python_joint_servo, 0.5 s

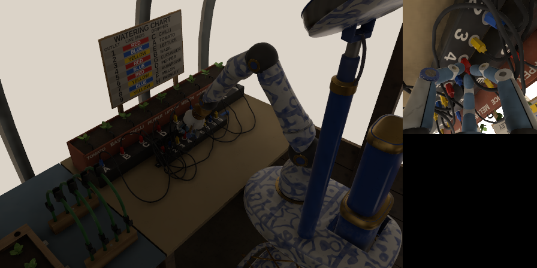R joints -13 26 -9 119 16 3 -10, 590 36 79, 53 0 -85, 85 0 53, 9, tips 0 -18 147, 10 3 144, -9 3 144. Torso joints 489. Base. Camera -322 887 1037, 55 -57 -62, -73 -68 -1
arm.servo_j([-0.228, 0.461, -0.163, 2.069, 0.274, 0.061, -0.170])
arm.gripper.move(0.009)
arm.move_thumb(0.000, -0.018, 0.147)
arm.move_index(0.010, 0.003, 0.144)
arm.move_middle(-0.009, 0.003, 0.144)
torso.move(0.489)
base.move(0.000, 0.000, 0.000)

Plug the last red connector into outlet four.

arm.servo_j([-0.203, 0.507, -0.131, 2.060, 0.275, 0.022, -0.172])
arm.gripper.move(0.000)
arm.move_thumb(0.000, -0.019, 0.146)
arm.move_index(0.000, 0.001, 0.139)
arm.move_middle(0.001, 0.000, 0.138)
